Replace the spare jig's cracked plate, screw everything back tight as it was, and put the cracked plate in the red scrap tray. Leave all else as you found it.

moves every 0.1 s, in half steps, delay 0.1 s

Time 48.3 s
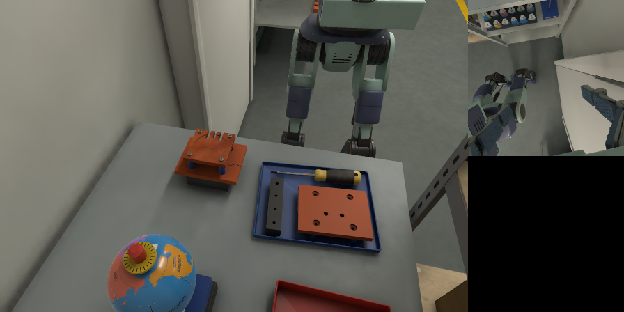C549 R502581485501600500401501514138e577465486

hold
B505501500
B517504500
B532507500
B544509499
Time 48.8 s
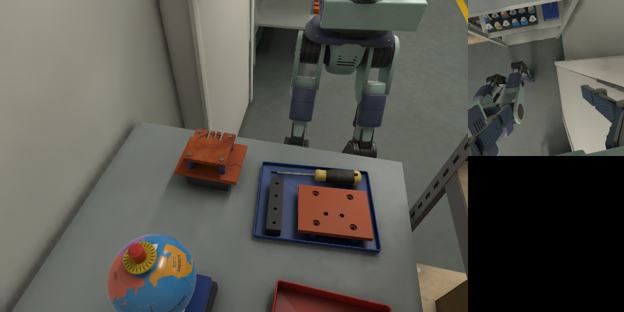C549 R503581479501600499401501514138e577465479

B551510499
B549510499
B541509500
B528506500
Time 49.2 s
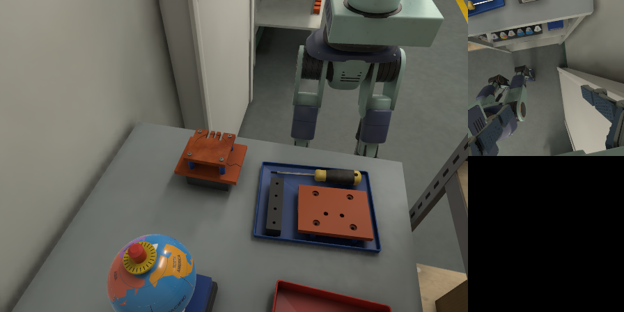C549 R504581457501600500401501514138e579465457

B512503500
hold
hold
hold
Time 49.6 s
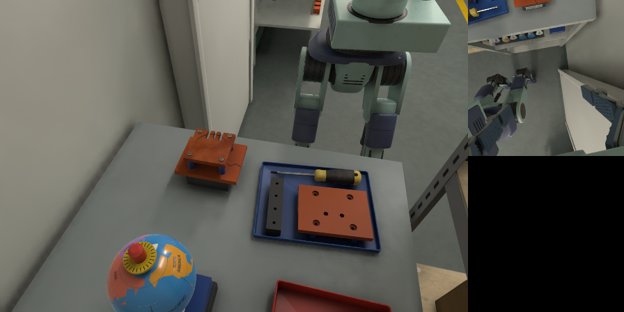C549 R504581454501600500401501514138e579465454

hold
hold
R507506487501512502500
R515512468500526503460
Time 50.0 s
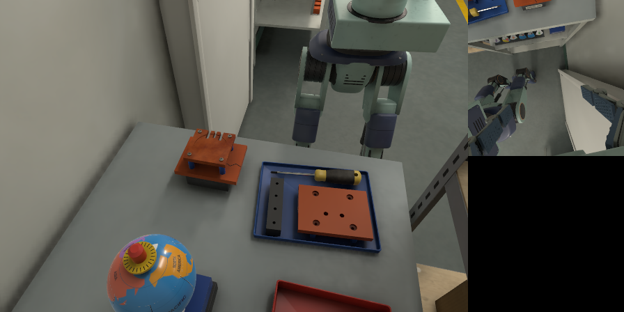C549 R505581453501600500402501518138e579465454

R528520442501536504460
R539530421501542504460
R545536406501542504460
R549536400501542504460
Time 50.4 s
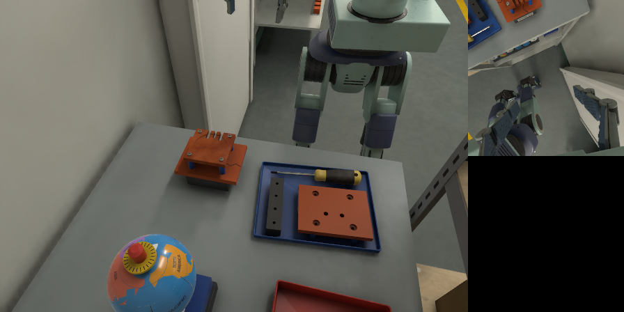C549 R513587437497600502411497546101e582465455

R548536403501540504460
R550538405500538503460
R548538403500538503468
R548540403500538503500
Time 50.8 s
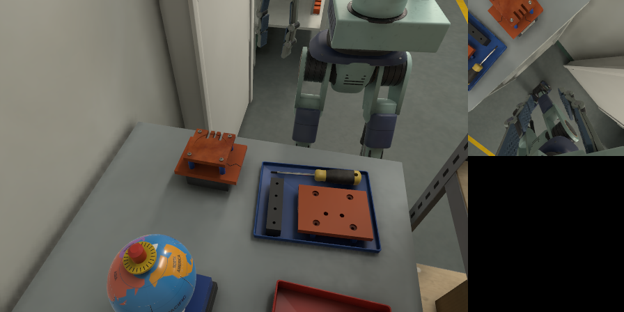C549 R523596416495600506429493570042e580465447

R548540403501536502500
R548540403501536502500
R550540402501538502500
R550542405501538502500
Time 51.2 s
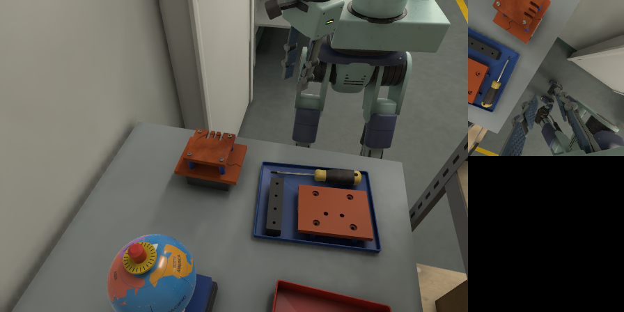C549 R534604394495599510451489587040e578469430

R548542406501538502500
R548544406500538500500
R550546405500538500500
R548546409503538500500
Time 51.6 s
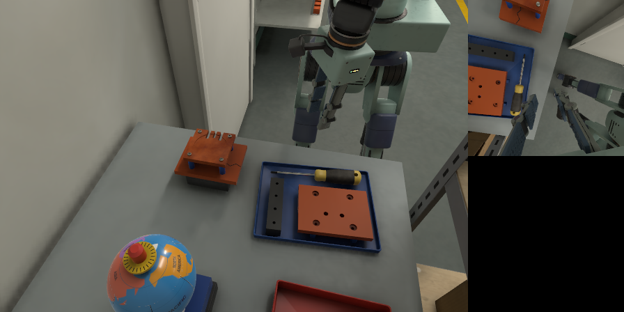C549 R545614374497599514478486596040e579477411

R546548413503540500500
R543550422503540500500
R533546441502538499500
R521540463502532499500
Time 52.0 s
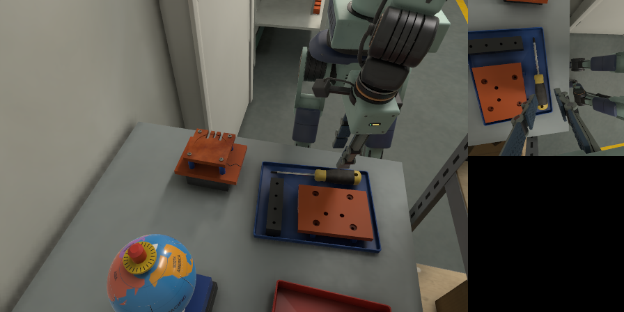C549 R554625357501598518507482598040e582489394

R509526485499520498500
R500514497
R498506501
hold
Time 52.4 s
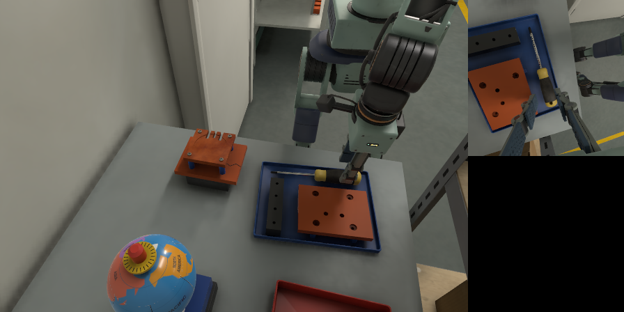C549 R555629355503598518516482597040e582493391

hold
hold
R496506508
R496514514
R495524517
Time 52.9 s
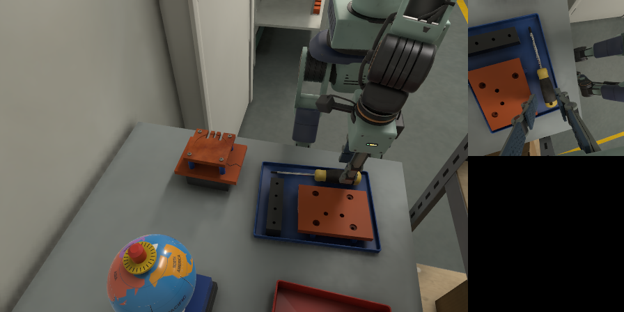C549 R555630356503598517516482597040e582493391

R496530514
R497534510
R500532503
R500524500
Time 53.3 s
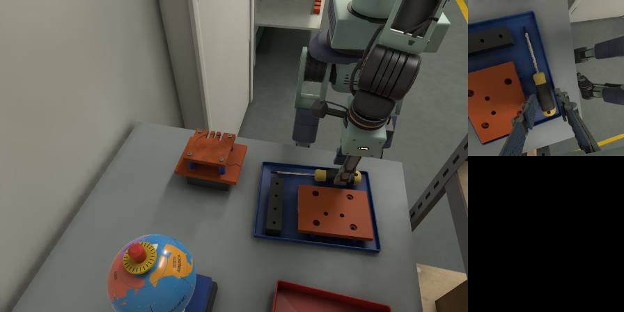C549 R554637359503598518516482597040e580496388

R500518500
hold
R500504500
R500500500500500500489
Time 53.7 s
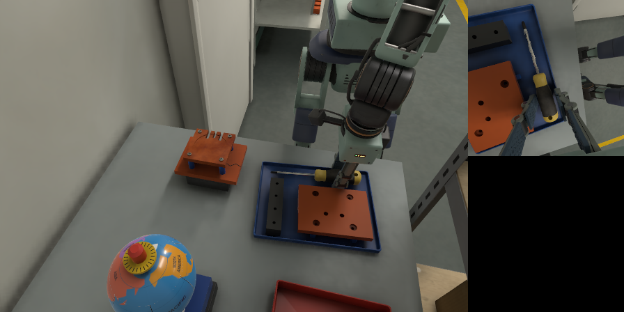C549 R554640359503598517516482597040e580498387

R500500500
hold
hold
R498498501
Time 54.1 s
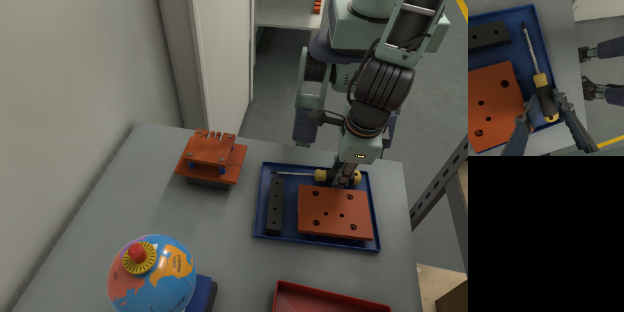C549 R554640359503598517516482597031e580498387

R492484503496498488496
R485468504489498476500
R477458506484500470500
R472456507481502466500
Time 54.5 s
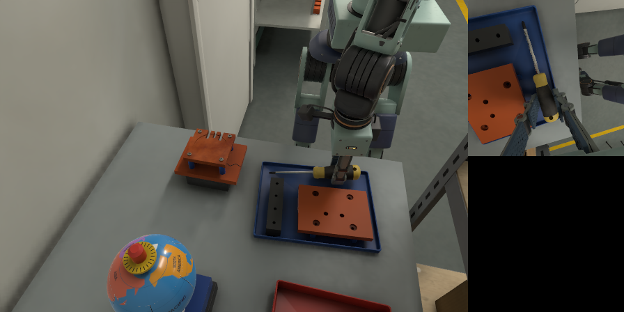C549 R551634360517598510513487598031e568493394

R469458506483504465500
R464458506483504465500
R462462507484504467500
R463464509486504470500
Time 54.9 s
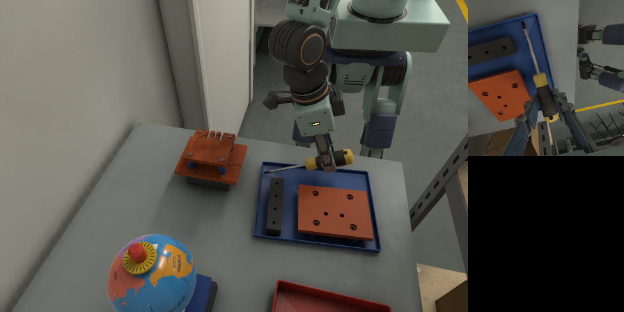C549 R544625361542591497514497599031e550492405

R471468505491504482500
R475472504497502500500
R472470504501500512500
R467464506504500518500
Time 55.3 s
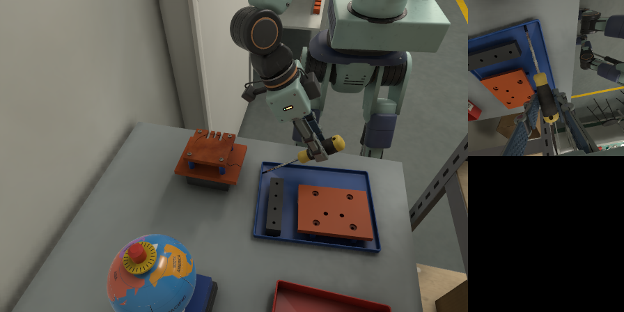C549 R539618362548588492515501599032e546491409

R461462508506502521500
R458462508506502523500
R452464507504500525500
R448468508505500526500
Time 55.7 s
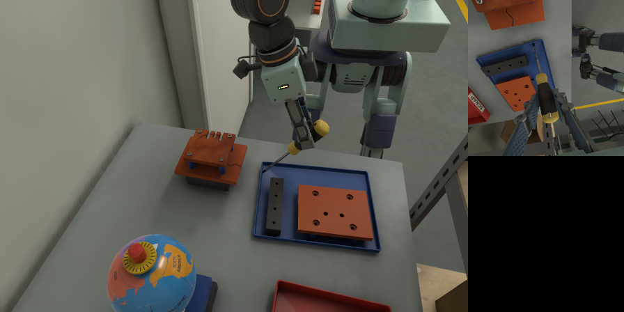C549 R530609363533594495515500599032e554484413

R447476507504500528500
R447484507504500528500
R449492507504500528500
R452500507504500525500
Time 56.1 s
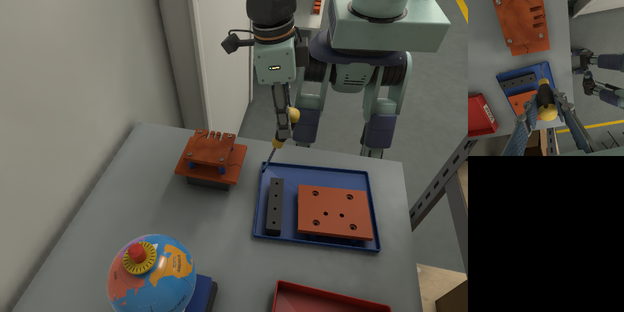C549 R519604365514599498515500599032e560481414

R459508507503500523500
R467512503503500520500
R481516502503500513500
R496516501502500506490
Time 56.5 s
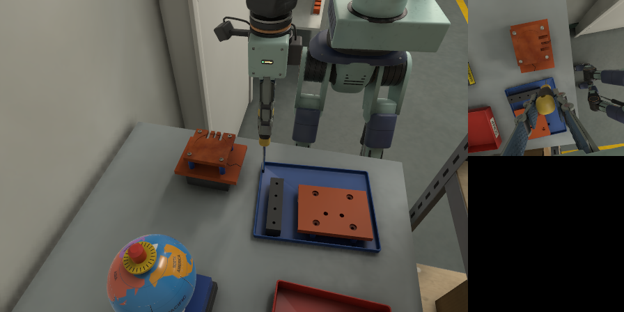C549 R511603366500600499515501599032e562480413

hold
hold
hold
hold
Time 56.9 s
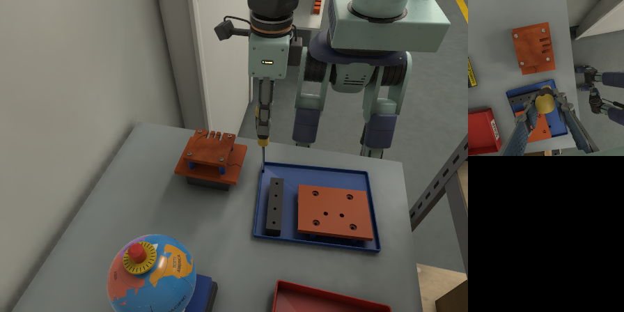C549 R511604366500600499515501599031e563480414

hold
R508516501
R514516499
R517516499
R517514499502500496500
R513508500
